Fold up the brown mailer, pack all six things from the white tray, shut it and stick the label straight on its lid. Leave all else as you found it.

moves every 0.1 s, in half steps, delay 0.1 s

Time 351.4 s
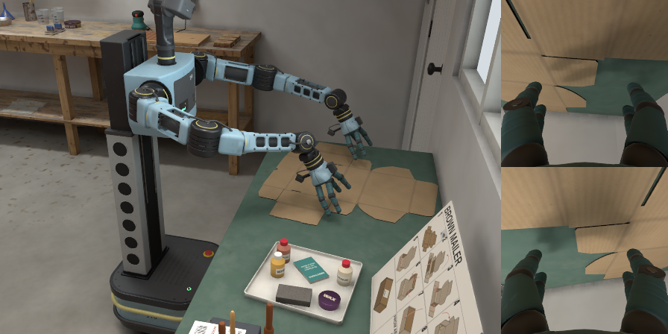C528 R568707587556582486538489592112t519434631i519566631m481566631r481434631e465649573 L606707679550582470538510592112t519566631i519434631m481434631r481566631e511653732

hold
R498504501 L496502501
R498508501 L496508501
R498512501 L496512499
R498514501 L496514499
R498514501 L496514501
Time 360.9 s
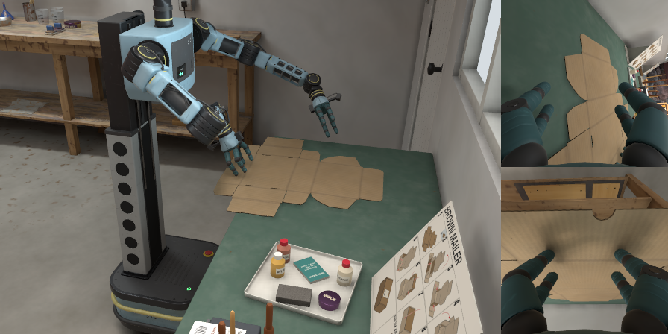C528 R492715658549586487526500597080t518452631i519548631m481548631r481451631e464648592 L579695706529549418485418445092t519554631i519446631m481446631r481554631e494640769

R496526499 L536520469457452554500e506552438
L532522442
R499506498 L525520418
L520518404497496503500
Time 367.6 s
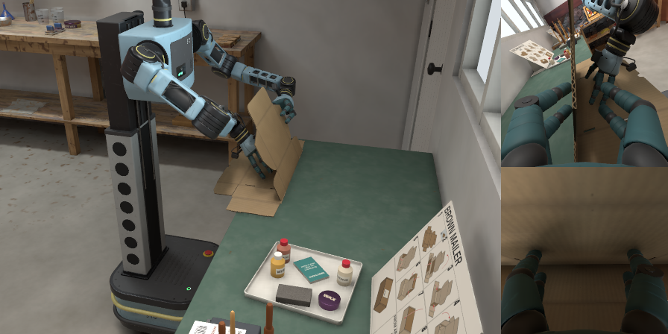C528 R517713657570569481526500597112t519434631i519566631m481566631r481434631e469646597 L531681693481524405409532526037t519530631i519476630m481473631r481529631e472655776

L636474446480448604500t500505500i500493501m500493500r500506500e563516424
Ri500498500 L634492447477446606500i500491501m500494500
L626506453478446604500t500505500i500489501m500494500r500506500
L613514473489446592500t500515500i500480500m500484500r500515500
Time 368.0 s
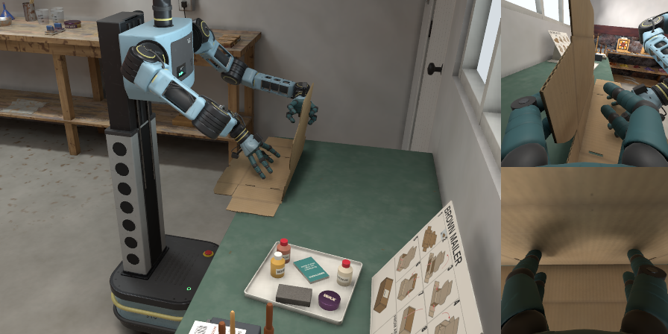C528 R517713657570569481526500597112t519434631i519566631m481566631r481434631e468646598 L553678685499507400403478499050t519534631i519468631m481466631r481534631e482658763

L596516502505444575500i500483500r500515500
Ri500498501 L568508551535440545500t500511500m500488500r500512500
R497508497501500502500 L541500590562444515500i500494500
R502486492505500515500 L522504591572480484500t500502500
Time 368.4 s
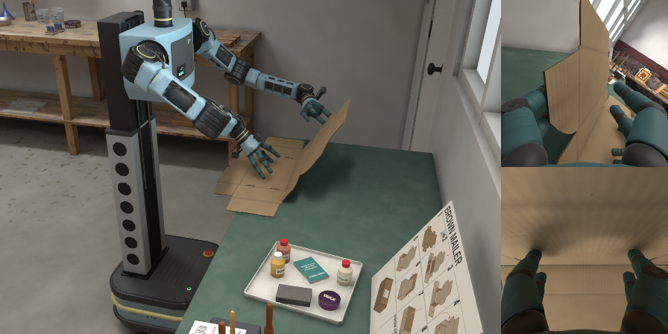C528 R517713657569569481526500597112t519434631i519566630m481566631r481434631e469646598 L566680690525523406419452467080t519548631i519452631m481453631r481548631e482654769

R509466486509500531500t502501500i500498502 L513514569569524467500
R521462472513500548500 L512528544564558462500
R529470462517500559500t499500499i500501500 L513536532564576462500
R536486453518500566500t498499500 L510538527562582463500
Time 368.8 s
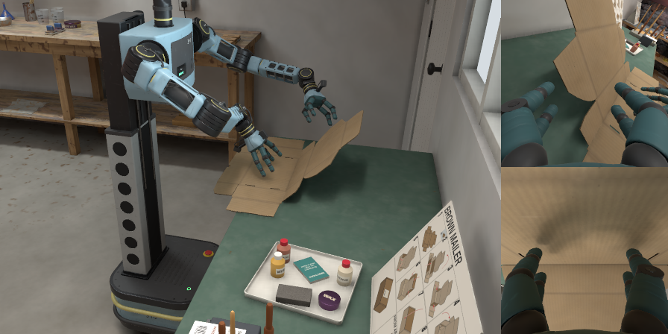C528 R519710654553584485526501597112t521435631i519565632m481566631r481434631e469641592 L568685699515551416406481472082t519549631i519451631m481452631r481548631e488646771

R538496451519500566500t498499500 L508536527564584464500
R536504453520500564500 L506536526564586464500
R532510458521500560500 L505536524564586462500
R523516471516500545500 L505538522564586462500
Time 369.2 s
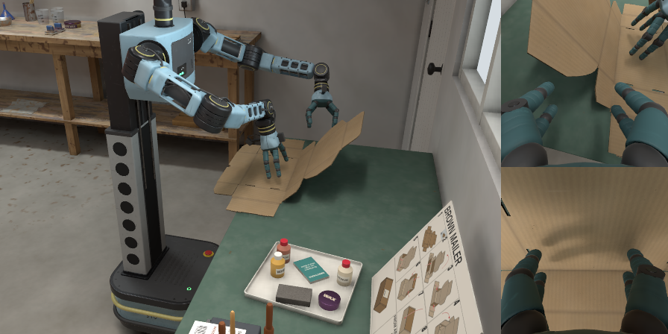C528 R525711646520598493526501597112t519434631i519566631m481566631r481434631e470637590 L569692704494576436401504515082t519549631i519451631m481452631r481548631e499640760

R515522481510500527500e510500519 L505538522564586462500e544460434
R505526489505500514500 L505538522564586464500e534466440
R499528494503500507500 L503538521564586462500e527474455
R499530498503500507500 L503538521564586462500
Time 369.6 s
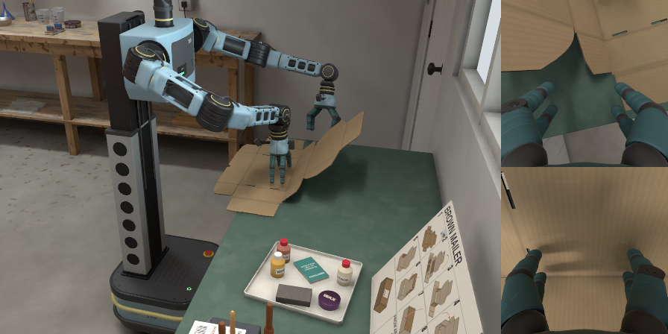C528 R526715644507600498525500597112t519434631i519566631m481566631r481434631e471637592 L571699709489595469420510560082t519549631i519451631m481452631r481548631e505635751

R498530500 L502538519562582463500
R498522500 L501528513545560474500
hold
hold
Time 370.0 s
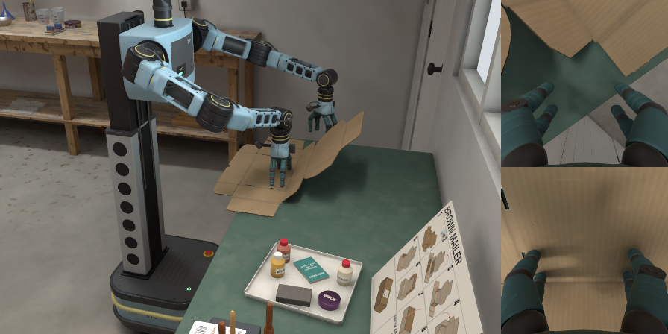C528 R526717644505600499526500597112t519433631i519567631m481566631r481434631e471638594 L571704712499600498448501585082t519549631i519451631m481452631r481548631e506634749

Ri500499500
Rt500502501
Rr500501500
Rt500503501i500499501 L498500500
hold
L493512494
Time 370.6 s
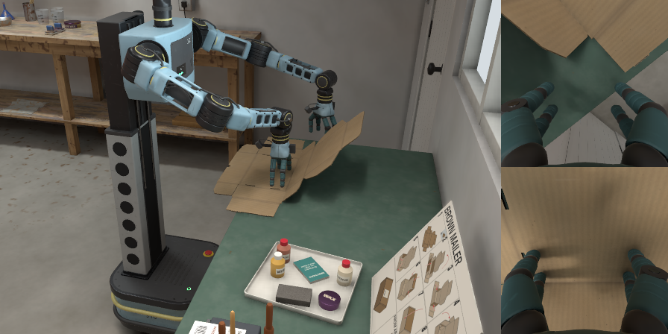C528 R526717644505600499526500597112t519433630i519567631m481566631r481433631e471638594 L571704712500600500450500586082t519549631i519451631m481452631r481548631e506634749

Rt500504501 L484532482
Rr500501501 L473550473500502500500
Rt500504502i500498501 L465560467
Rr500502501 L454548477
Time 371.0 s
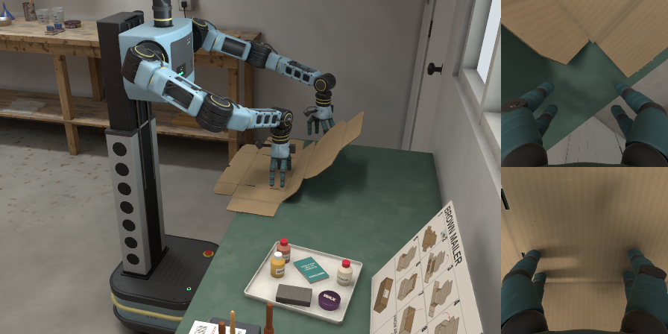C528 R526717644505600499526500597112t519433630i519567631m481566631r481433631e471638594 L569709709500600500450500587082t519549631i519451631m481452631r481548631e505637748

L444524495
Rt500505502m500499500 L436496512
L431478523
L428468520500502502500
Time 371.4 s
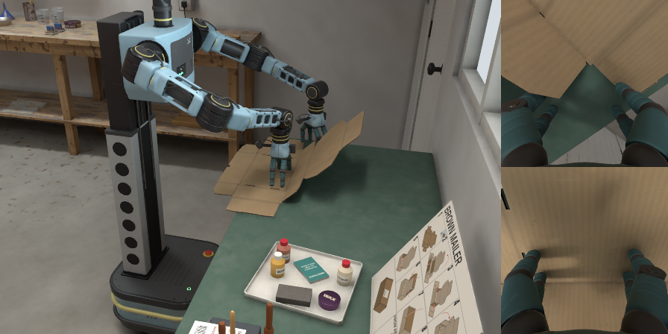C528 R526717644505600499526500597112t519433631i519567631m481566631r481434631e471638594 L560713708501600500450500587082t519549631i519451631m481452631r481548631e501638756

Rt500505502i500497501 L425466511500504502500
L425466495501510502500i500501500
L430466475501518502500e491484531
Ri500497502 L438468457501526502500
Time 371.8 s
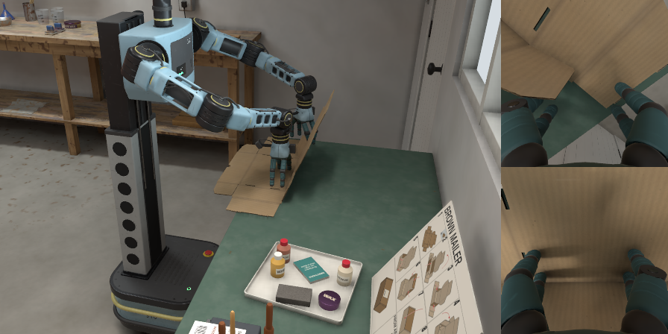C528 R526717644505600499526500597112t519433631i519567631m481566631r481434631e471638594 L549707710501600500453501588082t519549631i519451631m481452631r481548631e498637765

Rt500506503 L448474441500528502500
L461482429500530502500
L474492420500530502500
Rt500506502 L490500418500532500500
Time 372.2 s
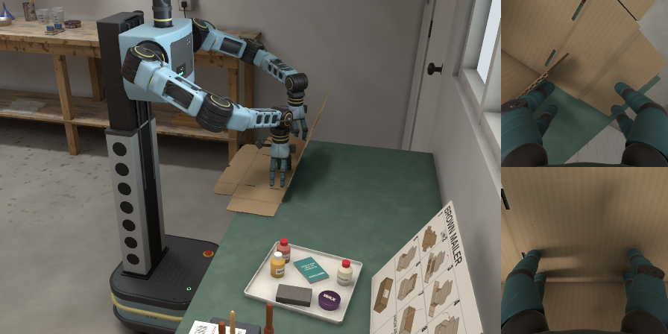C528 R526716644505600499526500597112t518433631i519567631m481566631r481434631e471639594 L541704701500600500466500594081t519549631i519452631m481452631r481548631e500636763

L509504416500530500500i500500501
L516506432500524500500
Rt500506502i500496501 L512504456
L501500494500502500500i500499500m500497500
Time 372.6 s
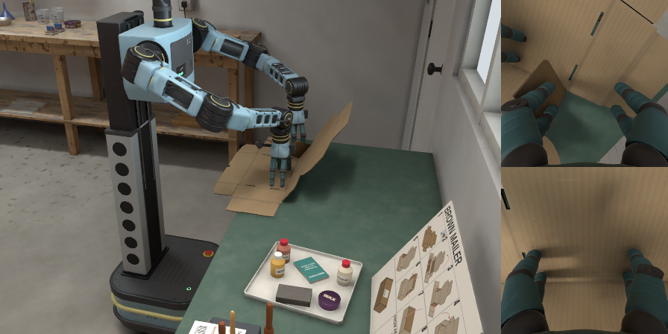C528 R526717644504600499526500597112t519433631i519567631m481566631r481434631e471639594 L542704689500600500481500598081t519549631i519452632m481454631r481548631e503638753

Rt500507502 L488494540500486500500m500497500
L488494577500474500500i500499499
Rm500500501 L500498598500464500500i500499499m500499500
L520510601500462500500
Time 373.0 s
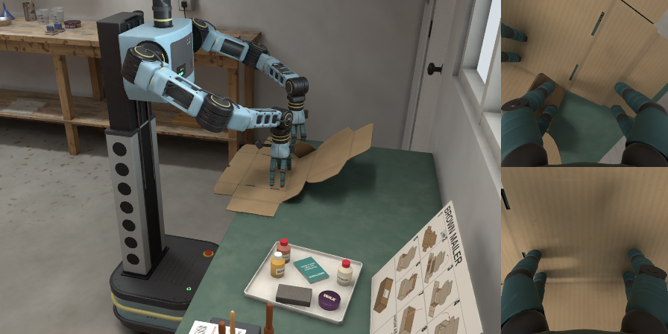C528 R526717644505600499526500597112t518434631i519567631m481566631r481434631e471639594 L541704695500600500474500597081t519549631i519452631m481451631r481548631e500637761

Ri500495502 L539522595500462500500
L529516589501472496500t500512500i500488500m500488500r500512500
L493492585502486490500t500515501i500483500m500483500r500518500e466472568
Rm500499500 L445480569504504474500t500514500i500484500
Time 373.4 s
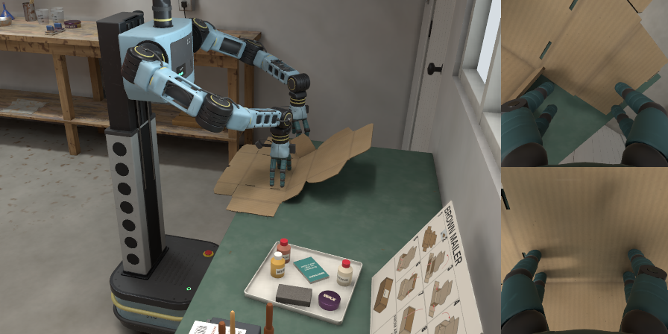C528 R526717644505600499526500597112t519434631i519567631m481567631r481434631e471638594 L545706710501600500457500590092t519554631i519447631m481446631r481553632e496636769

L403488547507522454500t500508500
L375504526508534438500
Rt500507503i500494503 L362514511509542428500
Rm500499500 L355516503507546426500
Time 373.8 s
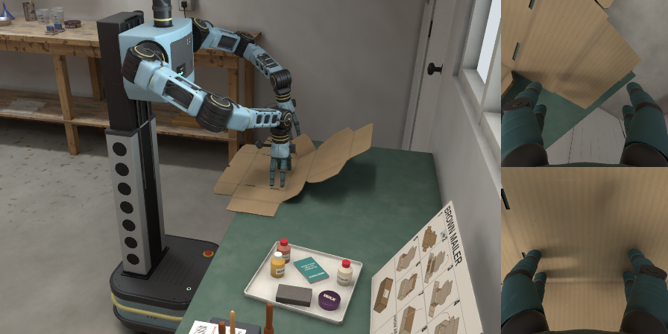C528 R526717644505600499526500597112t518434631i519567631m481566631r481434631e471638594 L532705719526596503467506594112t519566631i519434631m481434631r481566631e484631785

L354516499505546425500
Ri500494502 L355514497506546423500
L357514497506546423500
Rt500508503 L359518498506546421500
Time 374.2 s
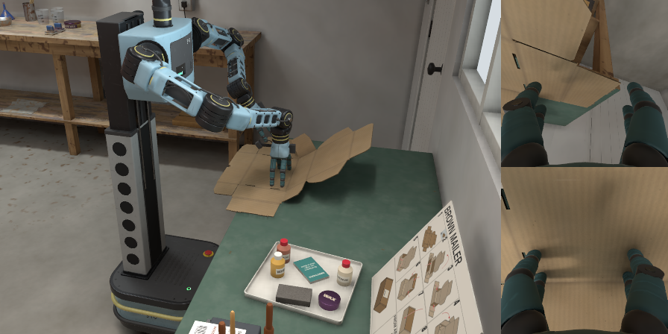C528 R526717644505600499526500597112t518433631i519566631m481566631r481434631e471638594 L510708720563578496495509599112t519566632i519434631m481434631r481566631e472633791

L361522498506546421500
L375542491503540427500e462590469
Ri500494502 L397570482500530438500e470608444
Rt501508503 L425598470495518452500e473622422
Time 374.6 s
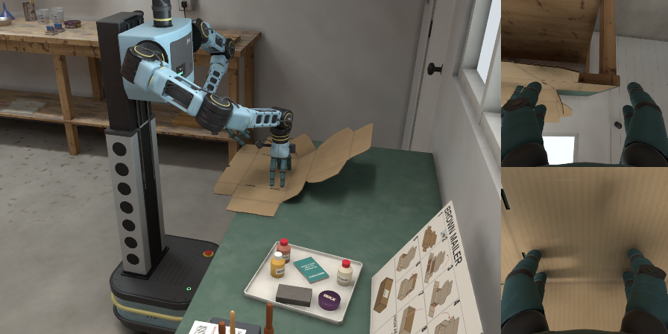C528 R526717644505600499526500597112t518433631i519566631m481566631r481434631e471638594 L491712719586548481520502598112t519566632i519434631m481434631r481566631e466645787

L449618463495510462500e469622404
L467606466494504472500
L483570477
hold
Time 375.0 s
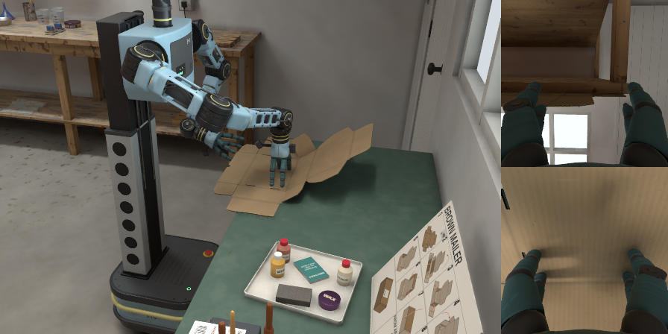C528 R526717644505600499525500597112t519434631i519566631m481566631r481434631e471638595 L483728714593527474526500596112t519566632i519434631m481434631r481566631e461662774

Rt500509503
Ri500493503
hold
Rr500501500
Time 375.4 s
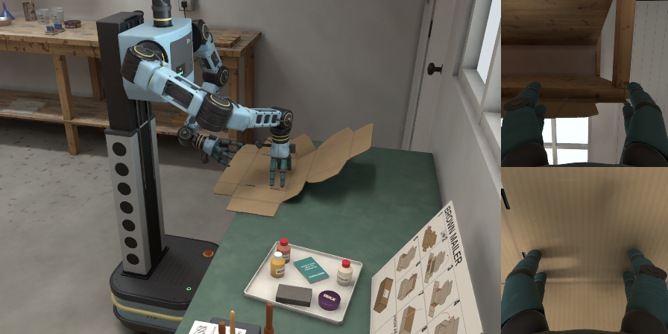C528 R526717644505600499525500597112t519434631i519567631m481566631r481434631e471638595 L482731714593526475526500596112t519566632i519434631m481434631r481566631e461663773

hold
hold
Rt500508502 L502502500
L502504500
Ri500492503r500500501
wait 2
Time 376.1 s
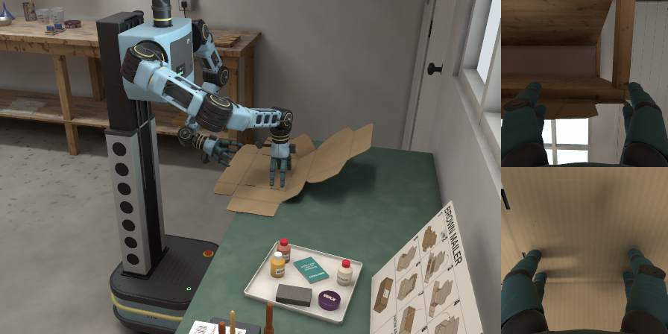C528 R526717644505600499526500597112t519434631i519567631m481566631r481434631e471638594 L482731714593526475526500596112t519566632i519434631m481434631r481566631e461663773

L528500484
L550494471
L555470468501500502500
Rt500509504 L539442474501500506500
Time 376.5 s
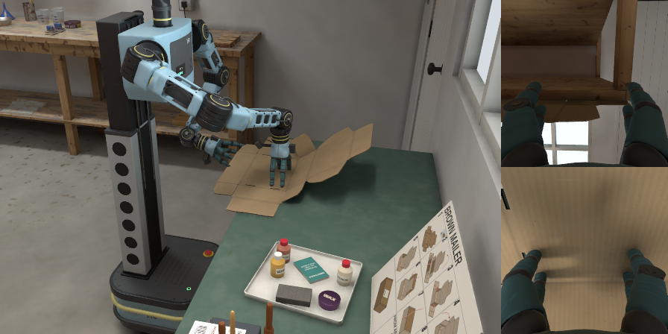C528 R526717644505600499526500597112t519434631i519567631m481566631r481434632e471638594 L487731711593526475526500596112t519566632i519434631m481434631r481566631e463663773

Rr500500499 L524420485502500511500
Ri500492503 L521408490503500515500
L533408489506500520500e530438548
Ri500492503 L551412485508500529500
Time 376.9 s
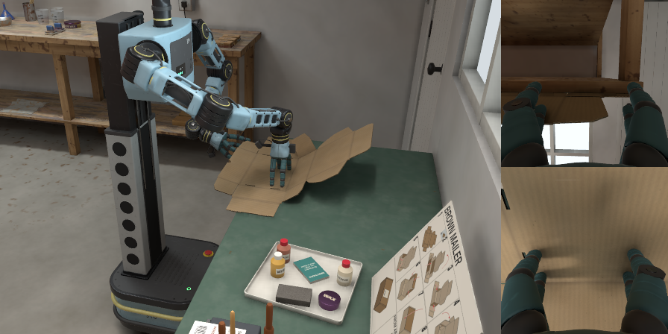C528 R526716644505600499526500597112t518434631i519566631m481566631r481434631e471638594 L491719709591533475526500596112t519566632i519434631m481434631r481566631e466655780

L568424481512498544500
L584436476515498559500
L593458472518498572500m500499500
L596478469518500580500
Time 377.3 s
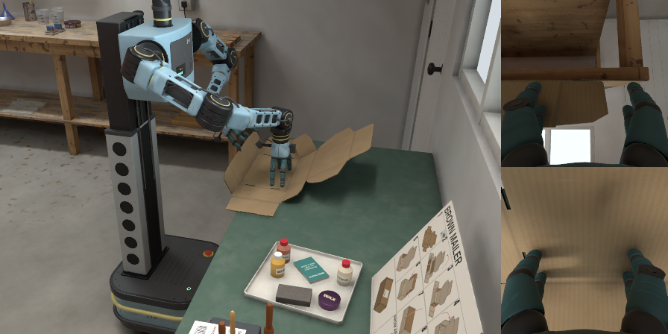C528 R527716644505600499526500596112t518434631i519566631m481566631r481434631e471638595 L501709707580556480526498597112t519566632i519434631m481433630r481566631e473643785

Rt501508502 L590502468519500587500m500502501
Ri500491502m500500501 L579514471519498587500m500504502
Rm500500501 L555512476512498564500e560484463
Rm500500501 L533506483505498538500m500505502
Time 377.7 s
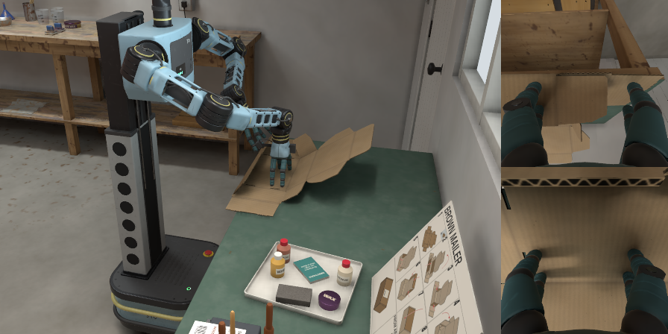C528 R527717644505600499526500597112t519434631i519566631m481566631r481434631e471638595 L514710703548587488527498596112t519566632i519434631m481431630r481566631e483638782

Ri500491503m500500499 L516502492502496517500
Rm500500499 Lm500505502
Lm500505502
hold
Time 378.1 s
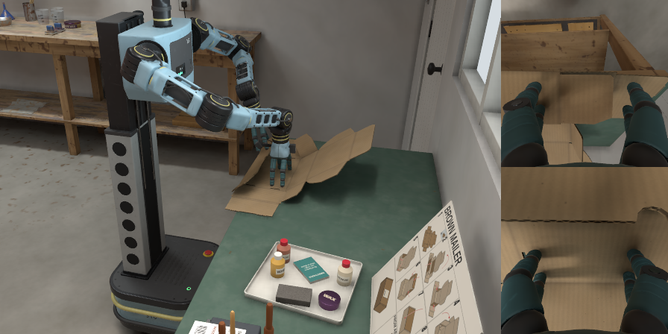C528 R527717644505600499526500597112t519434631i519566630m481567631r481434631e471639595 L515710702537592488529501596112t519566632i519434631m481433631r481566631e485637781

Rt500508503i500491504m500499500 Lm500505502
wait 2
Lm500506502
Ri500492503
hold
Rt501508503
L511506498
hold
Lm500506503
hold
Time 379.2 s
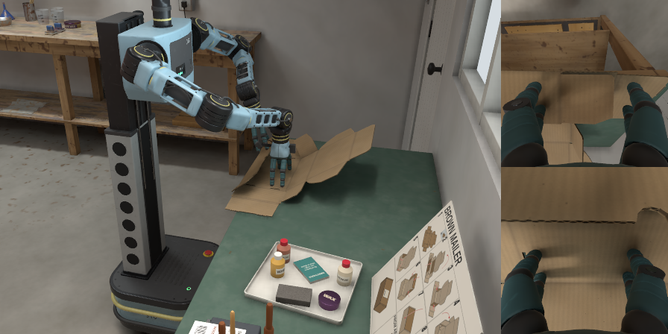C528 R527716644505600499526500597112t519434631i519566631m481566631r481434631e471639594 L515710702537592487529502596112t519566632i519434631m481433631r481566631e485637781

Lm500507503
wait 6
Lm500507502
hold
Rt501507503
hold
hold
hold
hold
hold
Lm500508503
hold
Ri500493502
hold
Rt501507502
hold
hold
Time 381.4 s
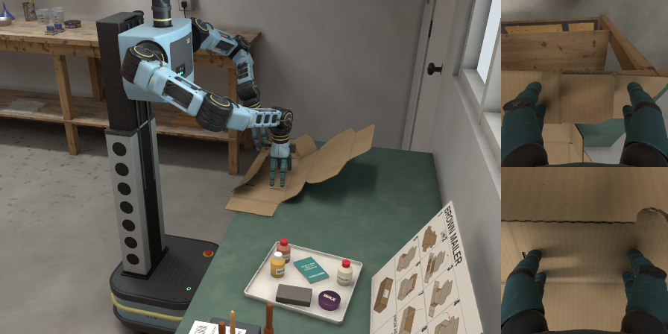C528 R527716644505600499526500597112t519434631i519566631m481566631r481434631e471639595 L515710702537592487529502596112t519566632i519434631m481434631r481566631e485637781

Ri500493503
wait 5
Rt500507502 Lm500508504
hold
hold
Lm500508503
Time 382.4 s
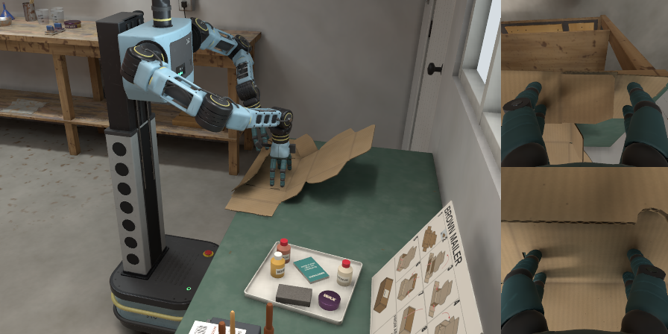C528 R527716644505600499526500596112t518434631i519566631m481566631r481434631e471639594 L515710702537592487529502596112t519566632i519434631m481434632r481566631e485637781

hold
Lm500508502
hold
L506506501503494495500
L482496508497494469500
L453486518488494438500
R496516499t501506503 L422488525479494415500
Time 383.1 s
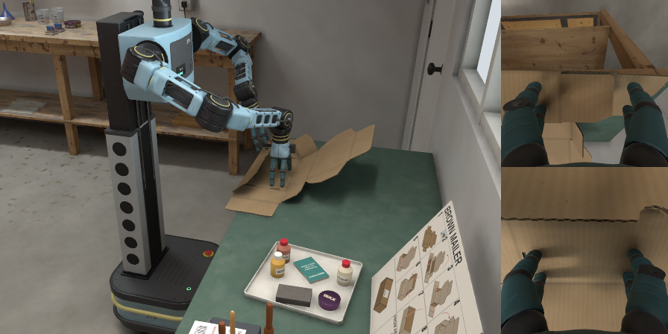C528 R527717644505600499526500597112t519434631i519566631m481566631r481434631e471639594 L513709703549586486528500596112t519566632i519434631m481436632r481566631e482638783

L401492528474496408500
Rr500500501 L402502533479498431500m500503501
L417510540487500466500m500498499
L446516553501500506500m500494498
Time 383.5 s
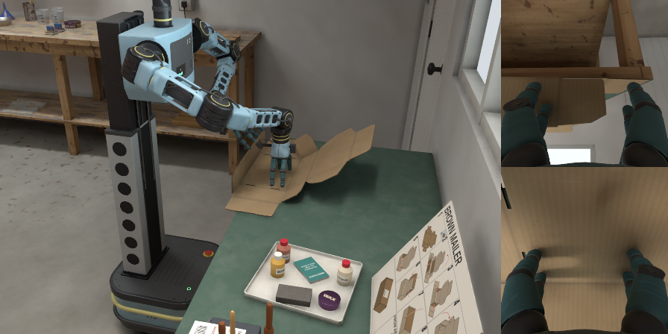C528 R527716644505600499526500597112t519434631i519566631m481566631r481433631e471639594 L500708708578559479526499597112t519566632i519434631m481441633r481566631e472643787

L472518565510498537500m500494498
L491514564516500561500m500495498
L500508553519500576500
Rt500507502r500501499 L502502544519502585500
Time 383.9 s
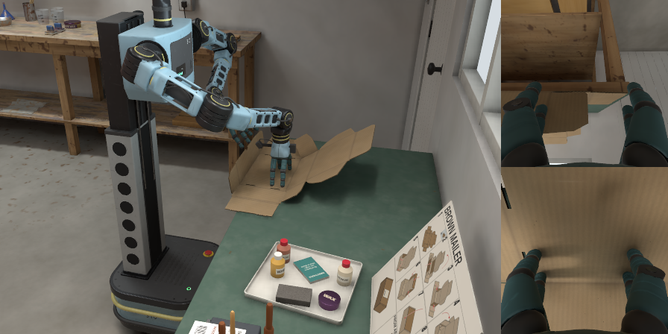C528 R527716644505600499526500597112t519434631i519566631m481566631r481433631e471639594 L497712718560578485526499597112t519566632i519434631m481435631r481566631e470631793

L504500536517502586500
L503496521511502566500
L502494509505502542500
Ri500493502
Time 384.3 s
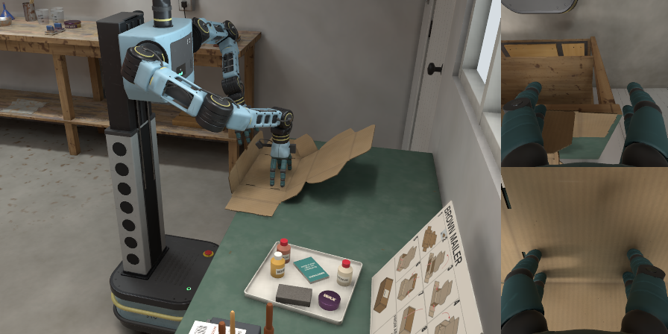C528 R527716644505600499526500597112t519434631i519566631m481566631r481434630e471639594 L497712723526596491527502596112t519566632i519434631m481434631r481566631e471624795

hold
hold
Rr500500501
hold
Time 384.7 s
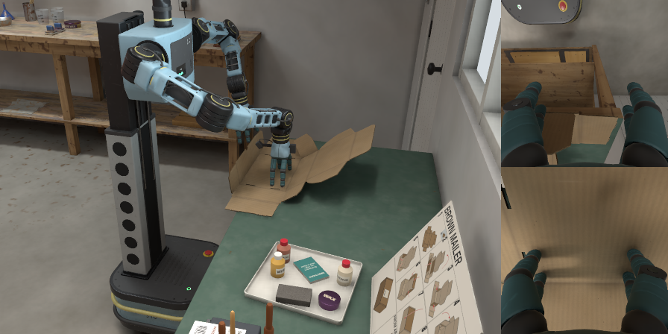C528 R527717644505600499526500597112t519434631i519566631m481566631r481434631e471639594 L497712723523597491527503596112t519566632i519434631m481434631r481566631e471623795

hold
Rm500501501
Rt499507503
L499500498
Ri500493503
hold
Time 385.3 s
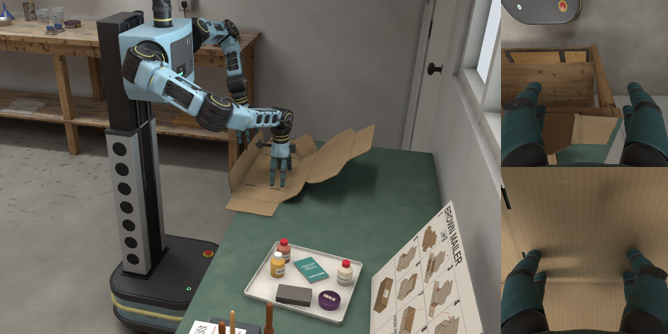C528 R527716644505600499526500596112t518434631i519566631m481566632r481434631e471639594 L497712723523597491527503596112t519566632i519434631m481434631r481566631e471623795

hold
Rm500500499 L529498507501502488500
L559496512500504482500
Ri500494503 L586494512501504488500
L598492504504504501500
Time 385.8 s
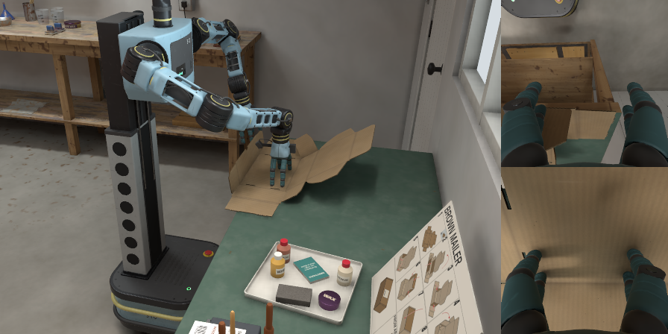C528 R527716644505600499526500596112t518434631i519566631m481566631r481434631e471639594 L504712725529595491529501596112t519566632i519434631m481434631r481566631e471623795

Rt500508503 L600490484508502518500e555518468
Rt501508502 L594490460510500527500
Ri500494502 L582490437510500529500
L566492419506500526500
